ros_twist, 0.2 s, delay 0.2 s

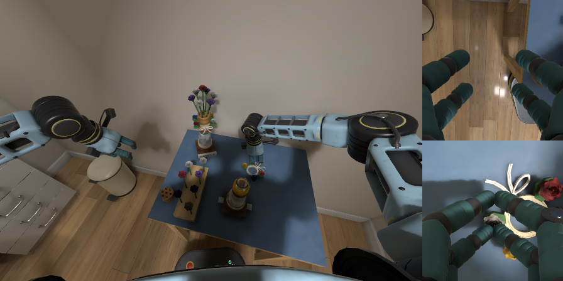R 497 -237 43, -3 -25 -97, -99 13 0, 0, tips 19 -5 130, 19 9 130, -19 7 130, -19 -7 130. L 451 268 223, 30 -8 -95, -27 -96 0, 41, tips 19 29 132, 19 -29 131, -19 -28 131, -19 28 131. Base. Camera 127 -4 649, 63 -5 -78, -7 -100 0

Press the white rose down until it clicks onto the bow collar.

right_twist: {linear: {x: 0.001, y: -0.004, z: -0.004}, angular: {x: 0.00, y: 0.00, z: 0.00}}
right_gripper: {position: 0.000}
right_thumb: {thumb_x: 0.000, thumb_y: 0.000, thumb_z: 0.000}
right_index: {index_x: 0.000, index_y: 0.000, index_z: 0.000}
right_middle: {middle_x: 0.000, middle_y: 0.000, middle_z: 0.000}
right_ring: {ring_x: 0.000, ring_y: 0.000, ring_z: 0.000}
left_twist: {linear: {x: -0.002, y: 0.000, z: 0.001}, angular: {x: 0.00, y: 0.00, z: 0.00}}
left_gripper: {position: 0.040}
left_thumb: {thumb_x: 0.000, thumb_y: 0.000, thumb_z: 0.000}
left_index: {index_x: 0.000, index_y: 0.000, index_z: 0.000}
left_middle: {middle_x: 0.000, middle_y: 0.000, middle_z: 0.000}
left_ring: {ring_x: 0.000, ring_y: 0.000, ring_z: 0.000}
cmd_vel: {linear: {x: 0.000, y: 0.000}, angular: {z: 0.00}}
